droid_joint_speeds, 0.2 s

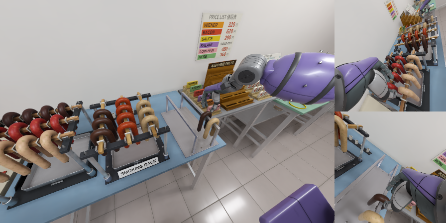R joints 144 84 -118 115 75 -59 33, 479 -362 991, -6 1 -100, 100 4 -6, 29, tips 14 25 124, 24 69 126, 6 69 125, -10 40 66. L joints 129 75 -81 80 112 -81 -37, 508 404 1118, 0 0 -100, -71 71 0, 30, tips 15 -24 125, 24 -69 125, 6 -69 125, -10 -40 66. Torso joints 421. Base. Camera 169 -31 1311, 71 -28 -65, -37 -93 0

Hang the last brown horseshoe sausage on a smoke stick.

[-0.01, 0.01, 0.00, -0.01, 0.01, 0.02, -0.01, 0.69, 0.000, 0.000, 0.000, 0.000, 0.000, 0.000, 0.000, 0.000, 0.000, 0.000, 0.000, 0.000, 0.00, 0.00, 0.00, -0.01, 0.00, 0.00, 0.00, 0.69, 0.000, 0.000, 0.000, 0.000, 0.000, 0.000, 0.000, 0.000, 0.000, 0.000, 0.000, 0.000, 0.000, 0.000, 0.000, 0.00]
